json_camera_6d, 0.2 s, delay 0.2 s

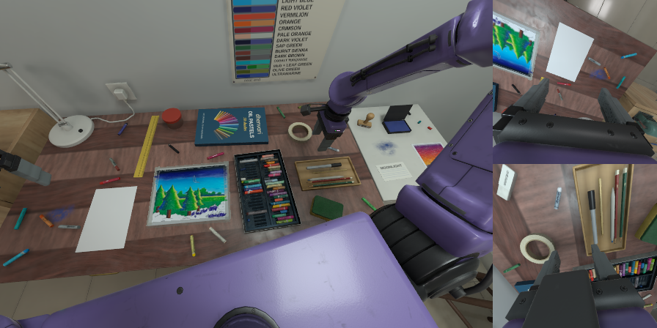R 258 -85 652, -1 49 87, 9 87 -49, 62. L -506 45 409, 0 49 87, -96 25 -14, 94. Base. Head -17 61. Camera 636, 0 -49 -87
{"right": {"position": [0.258, -0.085, 0.652], "rotation": [0.996, -0.072, 0.052, 0.088, 0.867, -0.491], "gripper": 0.062}, "left": {"position": [-0.506, 0.045, 0.409], "rotation": [0.289, 0.837, -0.464, -0.957, 0.253, -0.140], "gripper": 0.094}, "base": [0.000, 0.000, 0.000], "head": [-0.294, 1.063]}

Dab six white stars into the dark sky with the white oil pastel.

{"right": {"position": [0.339, -0.105, 0.694], "rotation": [0.942, 0.295, -0.158, -0.334, 0.824, -0.458], "gripper": 0.062}, "left": {"position": [-0.506, 0.045, 0.409], "rotation": [0.289, 0.837, -0.464, -0.957, 0.253, -0.141], "gripper": 0.094}, "base": [0.000, 0.000, 0.000], "head": [-0.293, 1.062]}
